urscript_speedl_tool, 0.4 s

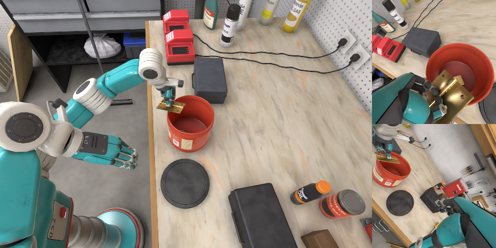R -121 369 151, 0 100 0, 99 0 12, 63, tips 10 -8 81, 14 69 82, 3 70 83, -8 70 80, -19 69 68. L -22 517 386, 11 86 -50, -30 -45 -84, 0, tips 12 -22 72, 12 -34 73, 4 -30 41, -6 -28 37, -14 -27 34. Camera 714, 4 85 52, 100 -4 0

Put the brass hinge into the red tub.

speedl(in_tool([0.000, -0.001, 0.000, 0.00, 0.00, 0.00]), a=5) # right
rq_move(0) # right
set_thumb([0.000, 0.000, 0.000]) # right
set_index([0.000, 0.000, 0.000]) # right
set_middle([0.000, 0.000, 0.000]) # right
set_ring([0.000, 0.000, 0.000]) # right
set_little([0.000, 0.000, 0.000]) # right
speedl(in_tool([0.079, -0.062, 0.148, -0.15, 0.07, -0.05]), a=5) # left
rq_move(255) # left
set_thumb([0.000, 0.000, 0.000]) # left
set_index([0.000, 0.000, 0.000]) # left
set_middle([0.000, 0.000, 0.000]) # left
set_ring([0.000, 0.000, 0.000]) # left
set_little([0.000, 0.000, 0.000]) # left
